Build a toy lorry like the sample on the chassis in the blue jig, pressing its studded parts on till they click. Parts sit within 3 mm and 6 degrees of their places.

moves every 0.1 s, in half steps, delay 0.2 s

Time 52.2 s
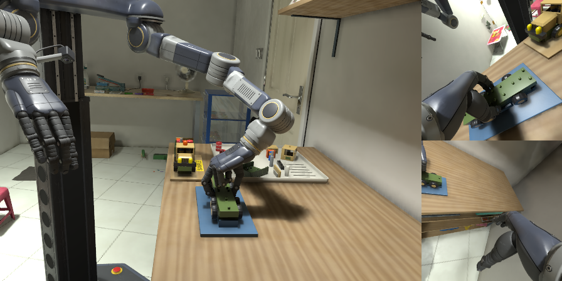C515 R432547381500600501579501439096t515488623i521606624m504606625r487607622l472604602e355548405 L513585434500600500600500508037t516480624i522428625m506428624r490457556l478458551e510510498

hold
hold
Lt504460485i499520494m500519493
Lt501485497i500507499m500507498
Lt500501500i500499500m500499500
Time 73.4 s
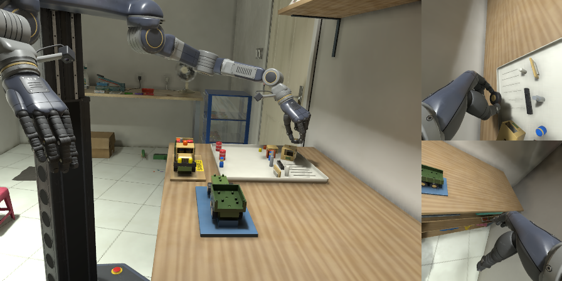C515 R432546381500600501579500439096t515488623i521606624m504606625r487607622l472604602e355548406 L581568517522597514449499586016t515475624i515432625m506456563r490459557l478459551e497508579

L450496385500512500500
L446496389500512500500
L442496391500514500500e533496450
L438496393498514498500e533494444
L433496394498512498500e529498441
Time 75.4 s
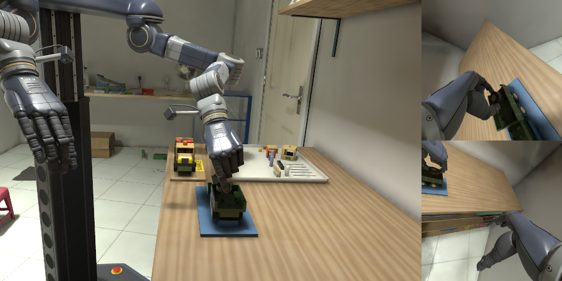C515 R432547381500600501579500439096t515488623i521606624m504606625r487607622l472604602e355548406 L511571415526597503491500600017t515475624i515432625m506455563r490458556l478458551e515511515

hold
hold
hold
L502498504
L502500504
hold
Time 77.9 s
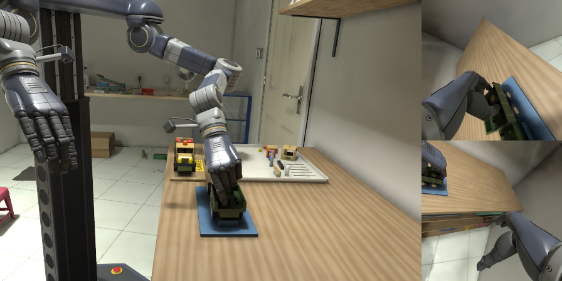C515 R432547381500600501579501439096t515488623i521606624m504606625r487607622l472604602e355548406 L511578415526597502491500600019t515477624i515430625m506455562r490457556l478458551e514516516

L504474504499500520500t500504500i500496500m500502507r500503504l500501503
L506488502498500534500m500501508r500502506l501502506
L506496502496500534500m500500506e501500510
L504498502497500526500m500500505l500500503
Lr500500502l500500502
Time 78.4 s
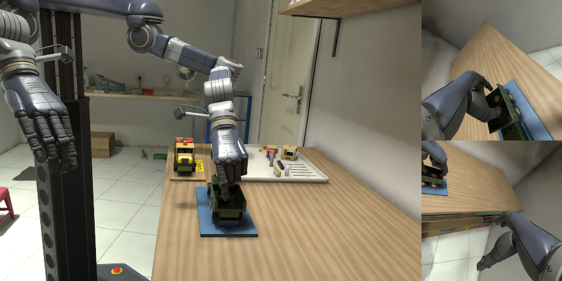C515 R432546381500600501579500439096t515488623i521606624m504606625r487607622l472604602e355548406 L511574415508600501491499600027t515482624i514424625m506457570r490460561l478460555e514514518

L498498502500500504500r500500502l500500502
Lr500500502
Lr500500502
hold
Ll501501501
L498500502
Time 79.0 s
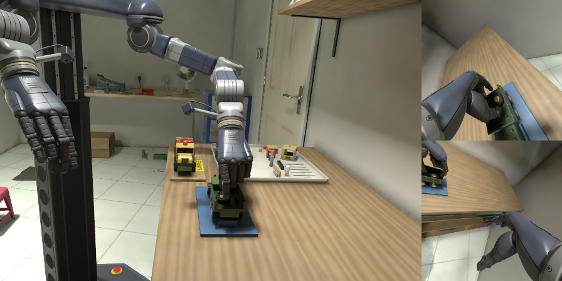C515 R432547381500600501579500439096t515488623i521606624m504606625r487607622l472604602e355548406 L511574415500600500491500600027t515483624i514424625m506457574r490460565l478460559e514514519

L498502502
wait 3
Lt500492500i500509500
Lt500488500i500513500
Li501513500
Lt500490500i501507500
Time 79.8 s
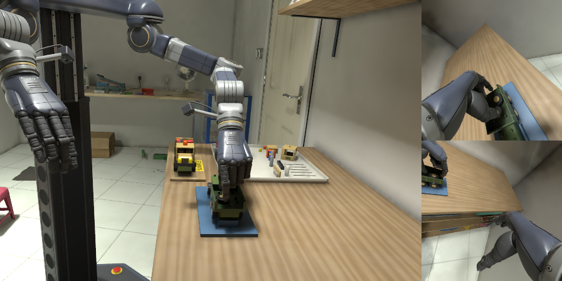C515 R432547381500600501579500439096t515488623i521606624m504606625r487607622l472604602e355548406 L511575415500600500491500600025t515481624i514425626m506457574r490460566l479461560e514514519

Lt500498500i500505500
Lt500498500i500502500
Lt500501500i500502499
Lt501494499i501507498m500500499r500500499l500500499
Lt500498500i500501500m500500501r500499500l500499500
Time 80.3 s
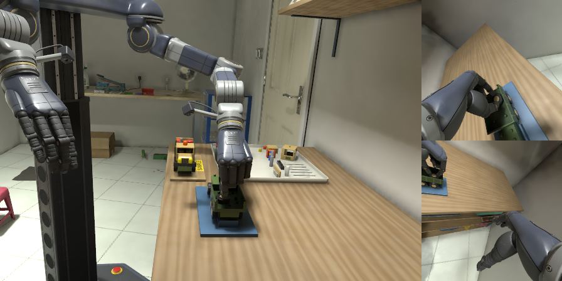C515 R432547381500600501579500439096t515488623i521606624m504606625r487607622l472604602e355548406 L511574415500600500491500600006t515469624i515439626m506457574r490460566l479461560e514514519

L500502502t501496499i501504499m499500500
L500510502t501489497i502510497m500500497r500499498l500499498
L498518502t500501501i500497501m500499500r500500501l500501500
L498522502m500500501r500501501
L500530504t499507502i498490502l500500501
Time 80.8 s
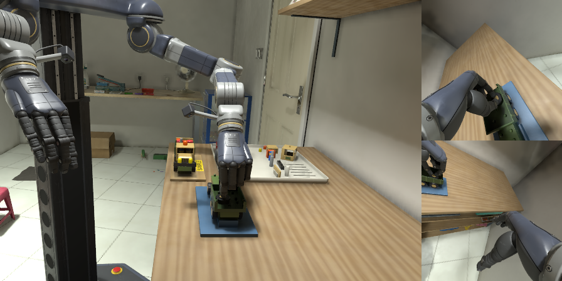C515 R432546381500600501579500439096t515488623i521606624m504606625r487607622l472604602e355548406 L511576415500600500491500600000t516462623i517448623m506457572r490459565l479460558e514515519

L500536504t499507502i498489502
L500540504t499509502i498489502
L502542504t499510503i498489503l501500500
Lt499507502i498492502
L502536504t500498500i500501500m500500498r500499498l501500499
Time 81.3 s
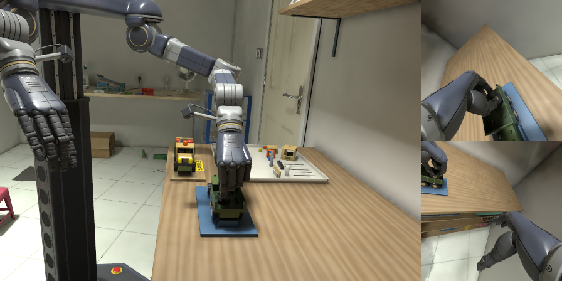C515 R431546382500600500579500439096t515488623i521606624m504606625r487607622l472604602e355548406 L511576415500600499491501600000t515462622i516444624m506457574r490460566l478461559e514516518

L502524506t501491497i501508497m500500497r500500497l500500497
L502508506t501486495i502513495m500500497
L502492504m500500497r500500497l500500497e506488502
L500484500t501489497i501507498m500500497r500500497l501499498
L496484502t500508503i499491503m500500502r500500502l500500502
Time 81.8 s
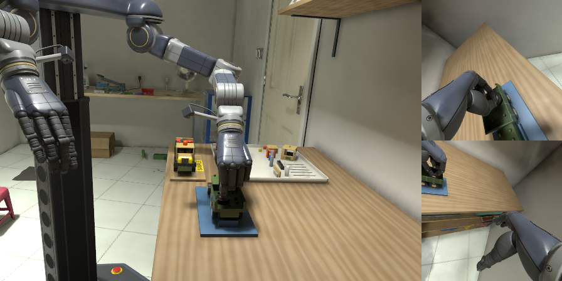C515 R432547381500600501579501439096t515488623i521606624m504606625r487607622l472604602e355548406 L511576415500600501491499600000t516459621i517449622m506456571r490460564l479461557e514516519

Lr500499503l500500503
Li499492502m500501503
Lm500500502r500500502l500500502
hold
L500492502t500506500i499494500
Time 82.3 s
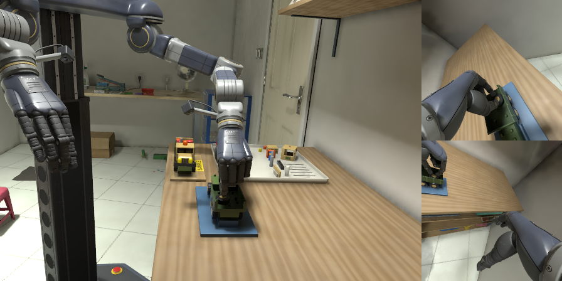C515 R432546381500600501579500439096t515488623i521606624m504606625r487607622l472604602e355548405 L511574415500600500491500600002t515466624i516440625m506457573r490459565l479460558e515514519

L504470508500498500500t500515500i499486500
L517454523500492500500
R498498504 L545462550500480504500
L568478576498470506500e506492572
L579492590498464506500i500499500e500498584
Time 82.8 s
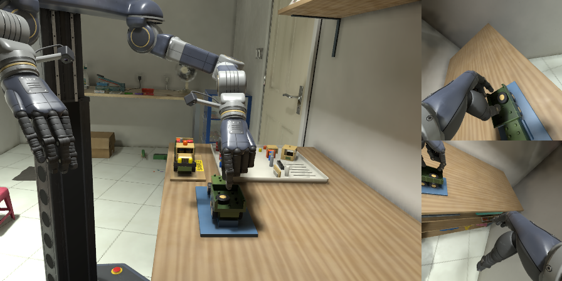C515 R432547381500600501579500439096t515488623i521606624m504606625r487607622l472604602e355548405 L514567418500600500487500599022t515479624i515427625m506456574r490460566l478460559e516512521

L581502596498462506500e492504584
L577506600498462506500e486508583
L571506602498462506500e480510581
L567506604498462506500e474510579
L564506608498462506500e470508575
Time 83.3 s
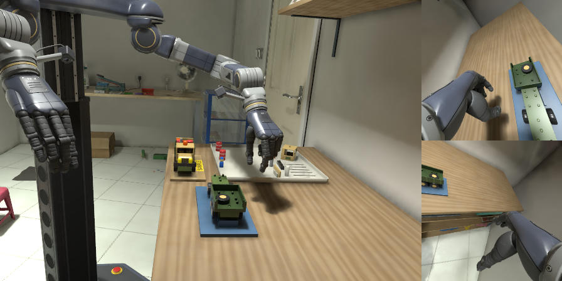C515 R432546381500600501579500439096t515488623i521606624m504606625r487607622l472604602e355548406 L535567444494600496453500589025t515481624i515425625m506456574r490460566l478460559e514512544

L560506611498462504500e464510572
L554506611498462504500e460508570
L550506613496462504500e456508566
L546506617496462504500e453508564
L542504618496464504500e449508559
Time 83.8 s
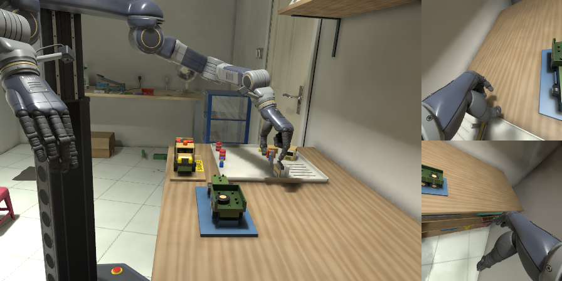C515 R432546381500600501579500439096t515488623i521606624m504606625r487607622l472604602e355548405 L552569473492599490425500566025t515481624i515425625m506456574r490460566l478460559e505515565

L538504618496464504500e447508553
L532506620494462502500e445508549
L526506622494460502500e444508545
L522504621496462502500e444508539
L518504623496462502500e444508533
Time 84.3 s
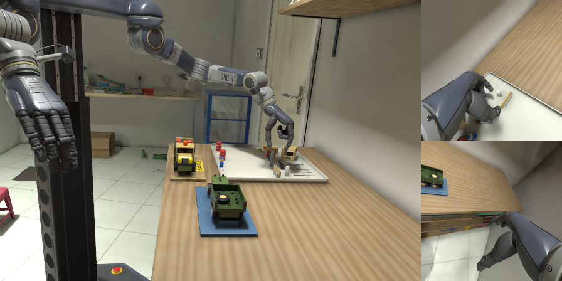C515 R432546381500600501579501439096t515488623i521606624m504606625r487607622l472604602e355548405 L563570506494598482406500535025t515481624i515425625m506456574r490460566l478460559e490517581

L511506625494460502500e442508531
L508512619494462500500e443512525
L503530602496468500500e451520513
L502546578496476500500e464524504
L500550542498486500500
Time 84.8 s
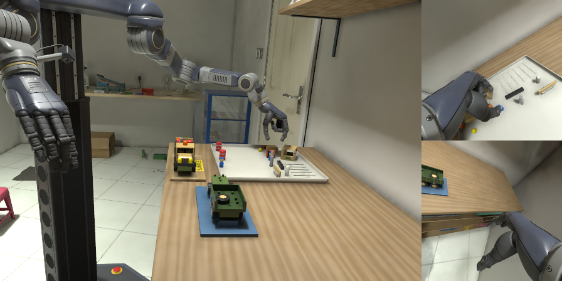C515 R432546381500600501579500439096t515488623i521606624m504606625r487607622l472604602e355548405 L567573539500597475400500499025t515481624i515425625m506456574r490460566l478460559e473520591

L499540516
L498522502
hold
hold
hold
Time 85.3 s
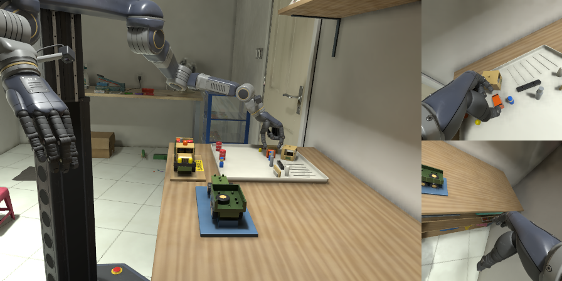C515 R432546381500600501579501439096t515488623i521606624m504606625r487607622l472604602e355548405 L567583547502597474400500491025t515481624i515425625m506456574r490460566l478460559e468525590

hold
hold
L498496498
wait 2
L498512502
L496526502
L496528500
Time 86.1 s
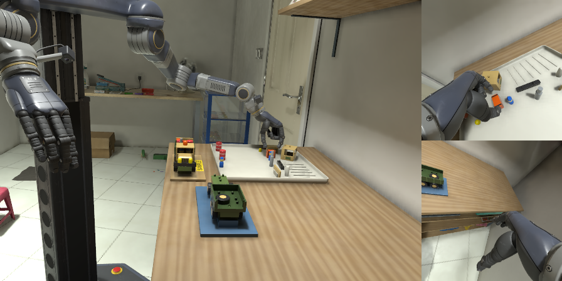C515 R432546381500600501579500439096t515488623i521606624m504606625r487607622l472604602e355548405 L567583546502597474400500491025t515481624i515425625m506456574r490460566l478460559e468525590

L498522500
L498514500
hold
hold
hold
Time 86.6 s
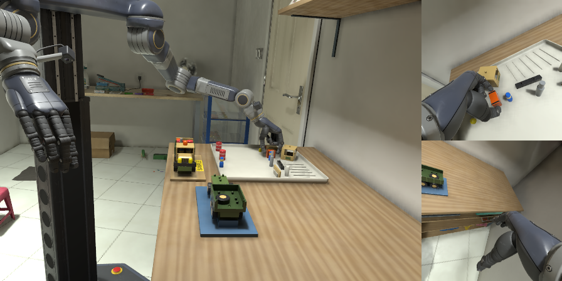C515 R432546381500600501579501439096t515488623i521606624m504606625r487607622l472604602e355548405 L567589547502597474400500491025t515481624i515425625m506456574r490460566l478460559e468528588

Lt500495500i500504500
hold
Lt500495500i500504500
Lt500496500i500504500
Lt500496500i500504500
Lt500497499
Lt500488497i501512497m500500498r500499498l501500498
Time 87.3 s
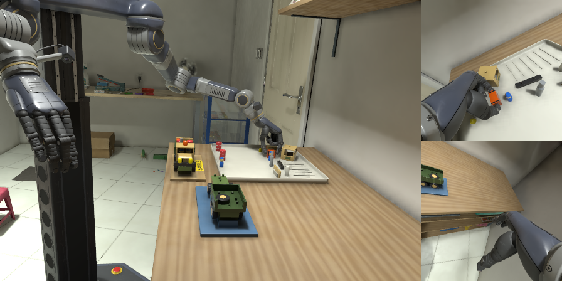C515 R432546381500600501579500439096t515488623i521606624m504606625r487607622l472604602e355548405 L567589547502597474400500491018t515476624i515429625m506457574r490460566l478460559e468528588

Lt502480494i503520494m500500497r500500497
L498484500t502477493i503523492m500500497l501500497
L498460500t502476493i503523492m500500497r500500497e503478512
L498430496500502500500t502477493m500500497r500500497l500500498e507464518
L499404486500504500500m500500497r500500497l500500498e511456519
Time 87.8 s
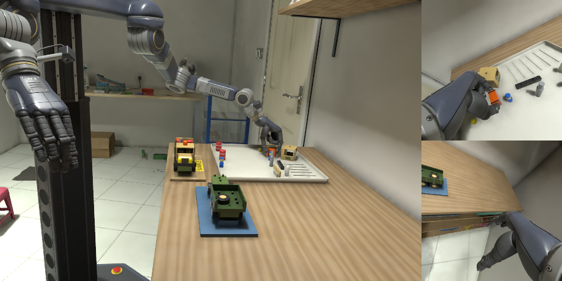C515 R432546381500600501579501439096t515488623i521606624m504606625r487607622l472604602e355548405 L567587546502597474400500491015t515474624i515431625m506456571r490460563l479460557e468528589

L498408454500514500500i504522493m500500497r500500497l500500498e526460509
L497442410500530500500e544472494
L496474382500540500500m500500497r500499497l500499498e557486479
L495488374500542500500e562492469
L489492373498542500500m500500497l500499498e560494465
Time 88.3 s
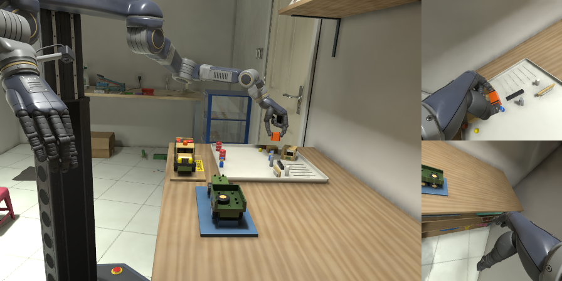C515 R432546381500600501579500439096t515488623i521606624m504606625r487607622l472604602e355548405 L567568533498597475400500507015t515474624i516432625m506456567r490460559l479460554e474518591

L481494375498540500500m500499498r499499498l500499498e560496459
L476494377500540500500e558498455
L472492376500540500500e559498447
L466492376498540500500m500499499r500498499e555498445
L462494378498540500500e553498439
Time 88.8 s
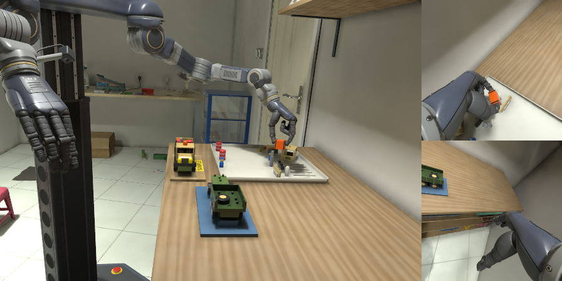C515 R432546381500600501579500439096t515488623i521606624m504606625r487607622l472604602e355548405 L563566498488597477410499544016t515474624i516431625m506455563r490459556l478459551e491517581

L458494382500540498500e552498433
L454492381500540498500e548498428
L448494383498540500500e544496424
L444494387498538500500
L440492389500538500500
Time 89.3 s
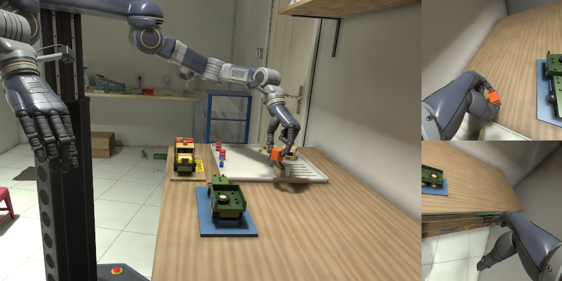C515 R432546381500600501579500439096t515488623i521606624m504606625r487607622l472604602e355548405 L552565464481597483434500575016t515474624i516431625m506455563r490457556l478458551e505516564

L436494390500540500500e529498409
L432494392498540500500t503476493e523496407
L425494396498538500500e515496405
L423496402500538500500e507496404
L427502410500536500500e499500406
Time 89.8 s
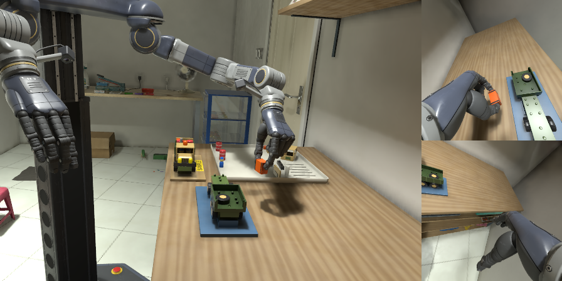C515 R432546381500600501579500439096t515488623i521606624m504606625r487607622l472604602e355548405 L535564434475597491466500594016t515474624i516431625m506455563r490457556l478458551e514515540

L444514431498528500500e492508423
L466530462498516500500
L487530487
L496516502
hold
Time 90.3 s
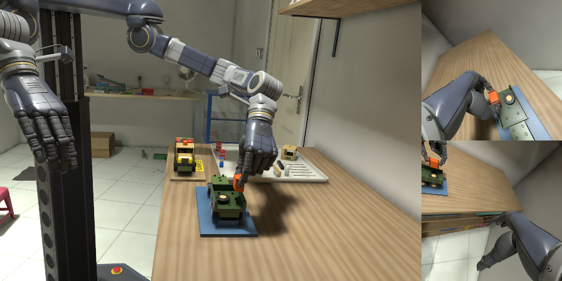C515 R432547381500600501579501439096t515488623i521606624m504606625r487607622l472604602e355548406 L520568415474597498491500600016t515474624i516431625m506455563r490457556l478458551e514516519

hold
hold
L500512502
L500524504500498498500
L500528506
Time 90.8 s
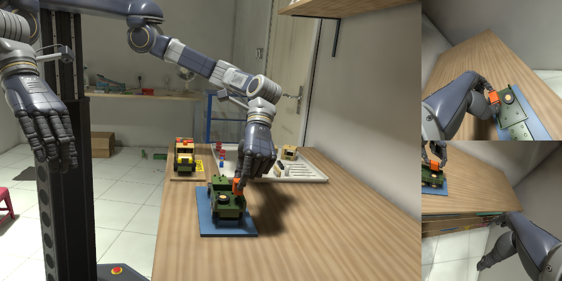C515 R432546381500600501579500439096t515488623i521606624m504606625r487607622l472604602e355548406 L520569416474597497491500600016t515474624i516431625m506455563r490457556l478458551e514517518

L500524504t504477493
L498514502
hold
hold
L498508502t504466487i505532487
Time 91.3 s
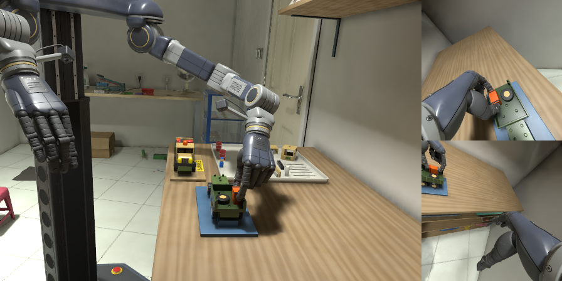C515 R432546381500600501579500439096t515488623i521606624m504606625r487607622l472604602e355548406 L520575416475597497490500599016t516474624i516431625m506455563r490457556l478458551e512520518

L498516502t505461483i506537483
L500522504t505459482i508538483
L500530504
L498534502t503460482i507538482
L498536502
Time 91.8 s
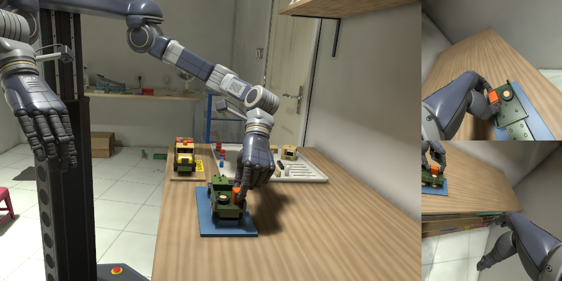C515 R432546382500600500579500439096t515488623i521606624m504606625r487607622l472604602e355548406 L520576416475597496490501599015t517474624i515432625m506455563r490457556l478458551e512521518

L498538502
L498534502
L496524504e500502502
L496514504e502496504
L496508502
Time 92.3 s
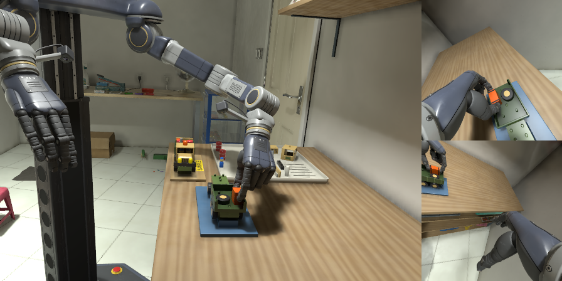C515 R432546382500600500579500439096t515488623i521606624m504606625r487607622l472604602e355548406 L521576416475597496490501599015t518474624i516432625m506455563r490457556l478458551e511521518

L496502502
hold
hold
L498502504t502468488i504530488
Lt501489497i501511497
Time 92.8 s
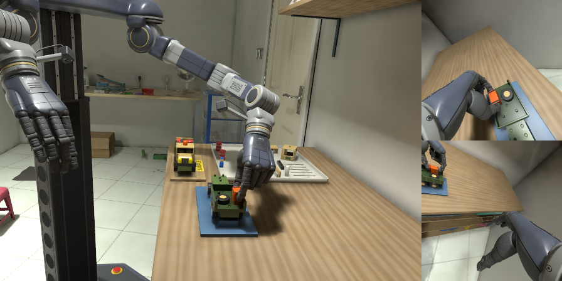C515 R432546381500600501579500439096t515488623i521606624m504606625r487607622l472604602e355548406 L520576416475597497490500599015t517474624i516432625m506455563r490457556l478458551e512520518

L498502502t500501500i499500500
Lt501502500i499498500
Lt500503500i500497500
L498498504t500503500i500496500
L500480502t499507500i499494500m500501505r500502504l500500503
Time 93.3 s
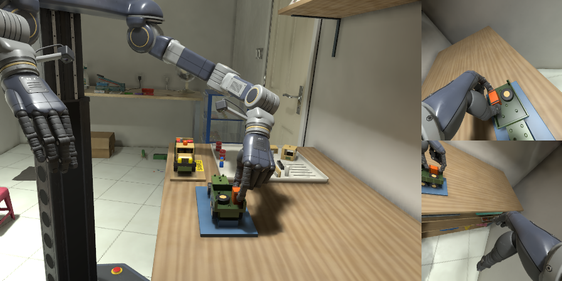C515 R432546381500600501579500439096t515488623i521606624m504606625r487607622l472604602e355548406 L520576416475597497490500599019t517477624i516430625m506455563r490457556l478458551e512520518

L500462502500500496500t499504500i499496500m500502507r500501504l500501503
L494466500501502482500t499502500i500499500m500501508r500502507l501502506
L492480500502502468500i500501500m500500506r500500504l500501503
L490492499502502466500m500500505r500500504l500500503e512470501
L494496500501502472500r500500502l500500502e510472497
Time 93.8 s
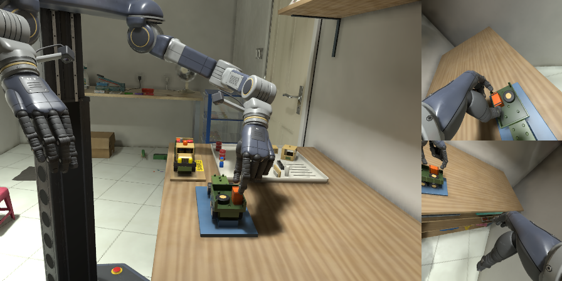C515 R432546381500600501579500439096t515488623i521606624m504606625r487607622l472604602e355548406 L520570416484599498491500600026t516482624i515425625m506456570r490459561l478460556e514517519

Lr500500502
L498500502500500496500
Lr500501501l501500501
L498498502r500501501
Lt499496500i499503500r500501501l501501501
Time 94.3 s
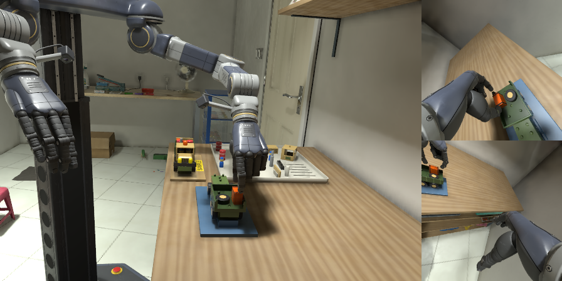C515 R432546381500600501579500439096t515488623i521606624m504606625r487607622l472604602e355548405 L520570416500600500491500600025t516482624i515425625m506456574r490459565l478460558e516511520

Lt499489500i500510500
Lt499489500i500511500
Lt500489500i501511500
Lt501496499i501504499
Lt502484495i503516495m500500498r500499498l500499498
Lt500499500i500501500m500500501r500500501l500499500
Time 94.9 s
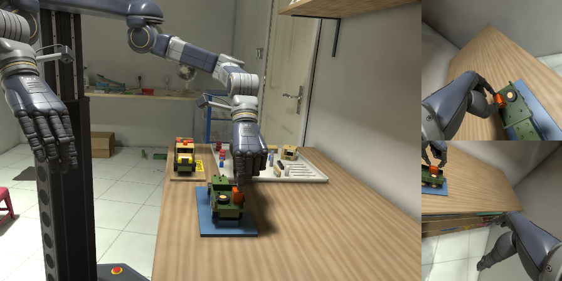C515 R432546381500600501579500439096t515488623i521606624m504606625r487607622l472604602e355548405 L520569415500600500491500600009t515471624i515436625m506456574r490460566l479461559e516511520

Lt501489497i501512497m500500499r500500499l500500499
Lt499506503i498494503m500500501r500500501l500501501
Lt500494498i500506498m500500499r500500499
Lt502482493i503516493m500500497r500500498l500499498
L498502504t499504501i499495501m500500501r500500501l500500501
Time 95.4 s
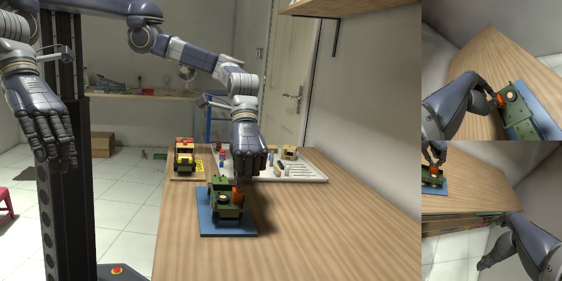C515 R432546381500600501579500439096t515488623i521606624m504606625r487607622l472604602e355548405 L520569416500600500491500600000t516461622i517447623m506456573r490460565l479461559e516511520

L498508504502500500500t499508503
L498516504m500500502
L498522502
L498528504
L498536504t500503500i499497501
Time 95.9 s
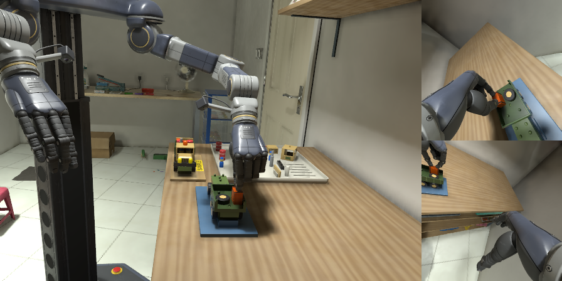C515 R432546381500600501579500439096t515488623i521606624m504606625r487607622l472604602e355548405 L520571416500600500491500600001t515465624i516442624m507456574r490460566l478461560e515512519

L500540504i499496502
L500544504t501503501
L498544504t501502501i499497501
L498542506t501495499i500502499m500500499r500500499l500499499
L498532506t501490498i501507498m500500497r500500497l501500497
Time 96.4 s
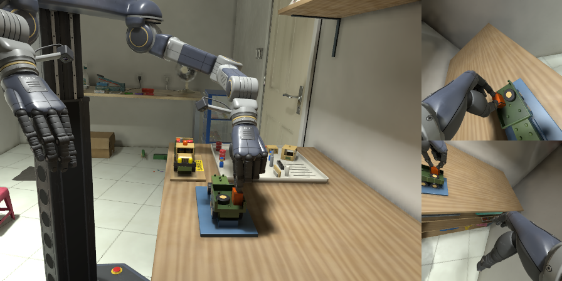C515 R431546382500600500579500439096t515488623i521606624m504606625r487607622l472604602e355548405 L520571415500600499491501600001t514467623i516443625m507456574r490460566l478461560e515513519

L498518504l501499497
L498502504t502487497i502510497m500500497r500500497
L498488508t501495499i501506498m500500497r500500497l501500497e504488504
L498484508t500509502i499491502m500500502r500500502l500500502e504486504
Li498492502m500500502r500500502l500501502
hold
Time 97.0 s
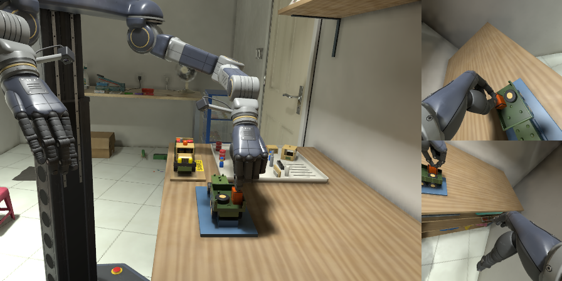C515 R432547381500600501579501439096t515488623i521606624m504606625r487607622l472604602e355548405 L520571415500600501492499600000t515458622i517447624m507456570r490460562l479460556e515512519

Lm500500502r500500502l500500502
Lt500502501i500498500
L502484508500498500500t500509501i500491500
L503464520500494500500t500509500
R498498504 L515464551500482500500
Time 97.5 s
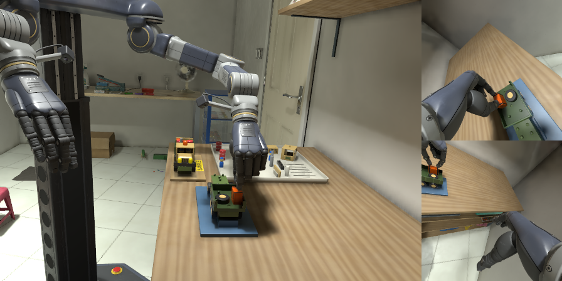C515 R432546381500600501579501439096t515488623i521606624m504606625r487607622l472604602e355548406 L520570416500600501491499600004t515467624i515439626m507456574r490460566l479461559e516511519

L528480584500470500500e506488578
L535496606500464500500e499496598
L534506614500460500500e489504604
L528510618500458500500e479510601
L522510617500458500500e469514601
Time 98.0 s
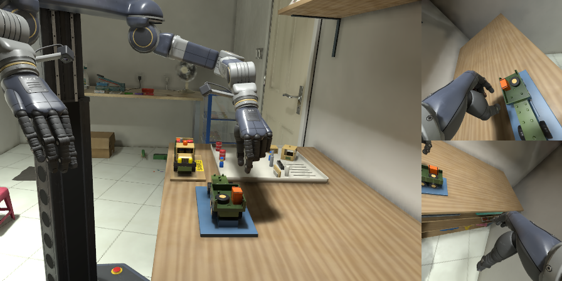C515 R432546381500600501579500439096t515488623i521606624m504606625r487607622l472604602e355548406 L525563432500600500471500596017t515476624i516431626m507456574r490460566l479461560e517508536

L516512619500458500500e459518596
L512514619502458500500e451518594
L508512621502456500500e443518587
L502512620500456500500e433520585
L494514620500456500500e424520582
